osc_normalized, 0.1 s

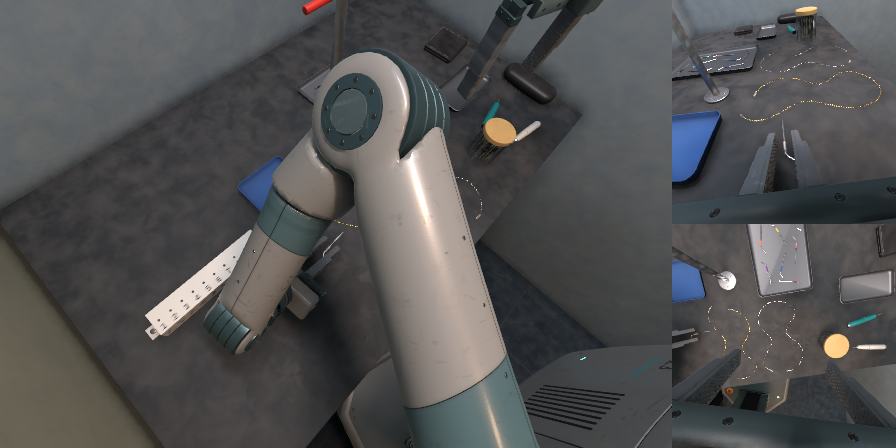R 550 -156 304, 0 0 -100, 0 -100 0, 128. L 497 159 17, 30 -77 -56, -93 -36 0, 22. Camera 334 293 644, 30 -26 -92, -48 -87 9

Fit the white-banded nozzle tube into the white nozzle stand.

[0.000, 0.000, 0.000, 0.000, 0.000, 0.000, -1.00, 0.002, 0.003, 0.001, 0.000, 0.000, 0.000, 1.00]
